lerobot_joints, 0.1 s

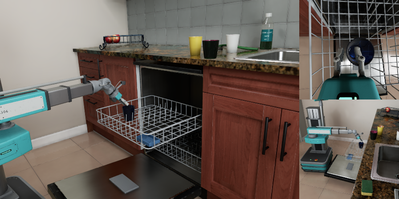R joints -90 99 123 -15 -51 13, 84 825 613, 20 63 -75, 98 -17 12, 26. Torso joints 260. Camera 1173 -156 1062, -64 71 -28, 75 66 -4
{"j1.pos": -90.3, "j2.pos": 99.2, "j3.pos": 123.1, "j4.pos": -15.0, "j5.pos": -51.2, "j6.pos": 12.7, "grip.pos": 37, "t1.pos": 260.2}

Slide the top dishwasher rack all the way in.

{"j1.pos": -89.2, "j2.pos": 78.0, "j3.pos": 101.6, "j4.pos": -14.7, "j5.pos": -44.6, "j6.pos": 12.1, "grip.pos": 37, "t1.pos": 260.2}
